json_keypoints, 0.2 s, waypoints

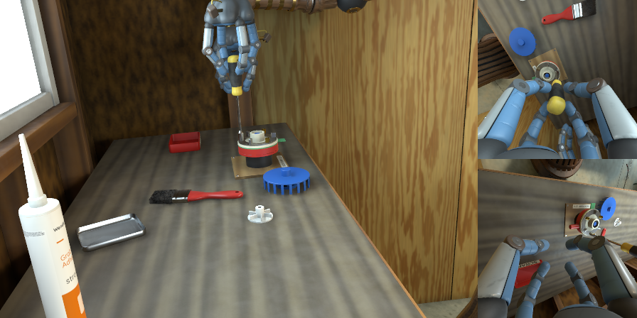R 633 -529 1142, 5 42 -91, 77 56 30, 53, tips 0 -36 178, 37 0 179, 0 36 179, -36 0 179. L 672 -321 1226, 0 0 -100, 96 27 0, 42, tips 0 31 179, 31 0 179, 0 -30 179, -31 0 179. Base. Camera 863 868 1383, -14 -94 -32, -98 18 -9
{"right": {"points": [626.5, -579.9, 1251.0, 604.5, -549.8, 1131.2, 660.7, -508.7, 1153.5], "thumb": [0.0, -36.3, 178.3], "index": [36.5, -0.4, 178.8], "middle": [0.1, 36.4, 178.6], "ring": [-36.3, -0.4, 179.0]}, "left": {"points": [671.7, -320.6, 1346.1, 701.2, -312.9, 1226.1, 641.9, -329.4, 1226.2], "thumb": [0.0, 30.8, 178.8], "index": [30.6, 0.4, 178.7], "middle": [-0.4, -30.3, 178.7], "ring": [-30.6, 0.1, 178.7]}, "base": [0.0, 0.0, 0.000]}

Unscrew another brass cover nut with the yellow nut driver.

{"right": {"points": [626.6, -579.7, 1250.7, 604.5, -549.7, 1130.9, 660.8, -508.5, 1153.2], "thumb": [0.0, -35.9, 178.2], "index": [36.5, -0.3, 178.9], "middle": [0.2, 36.3, 178.7], "ring": [-36.0, -0.4, 178.6]}, "left": {"points": [671.8, -320.2, 1345.0, 699.8, -324.3, 1224.8, 642.7, -316.9, 1225.1], "thumb": [0.0, 27.8, 178.8], "index": [28.6, 0.4, 178.7], "middle": [-0.4, -27.3, 178.7], "ring": [-27.6, 0.1, 178.7]}, "base": [0.0, 0.1, 0.000]}
